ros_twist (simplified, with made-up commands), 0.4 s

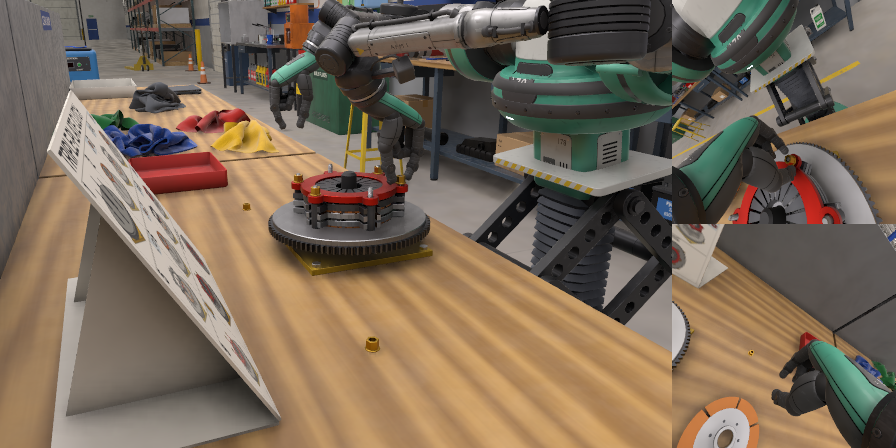R 450 -292 160, -1 0 -100, 99 -17 -1, 9, tips 15 29 125, 15 64 126, 6 43 74, -10 40 66, -22 39 60. L 377 38 121, -1 -1 -100, 95 30 -1, 9, tips 14 -29 124, 15 -64 125, 6 -43 74, -10 -40 66, -21 -39 60. Base. Camera 796 820 342, -35 -88 -32, -93 37 -1

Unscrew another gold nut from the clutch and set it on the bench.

right_twist: {linear: {x: 0.000, y: 0.000, z: 0.000}, angular: {x: 0.00, y: 0.00, z: 0.00}}
right_gripper: {position: 0.010}
right_thumb: {thumb_x: 0.000, thumb_y: 0.000, thumb_z: 0.000}
right_index: {index_x: 0.000, index_y: 0.000, index_z: 0.000}
right_middle: {middle_x: 0.000, middle_y: 0.000, middle_z: 0.000}
right_ring: {ring_x: 0.000, ring_y: 0.000, ring_z: 0.000}
right_little: {little_x: 0.000, little_y: 0.000, little_z: 0.000}
left_twist: {linear: {x: -0.005, y: 0.001, z: -0.002}, angular: {x: -0.01, y: -0.02, z: -1.98}}
left_gripper: {position: 0.009}
left_thumb: {thumb_x: 0.000, thumb_y: 0.000, thumb_z: 0.000}
left_index: {index_x: 0.000, index_y: 0.000, index_z: 0.000}
left_middle: {middle_x: 0.000, middle_y: 0.000, middle_z: 0.000}
left_ring: {ring_x: 0.000, ring_y: 0.000, ring_z: 0.000}
left_little: {little_x: 0.000, little_y: 0.000, little_z: 0.000}
cmd_vel: {linear: {x: 0.000, y: 0.000}, angular: {z: 0.000}}
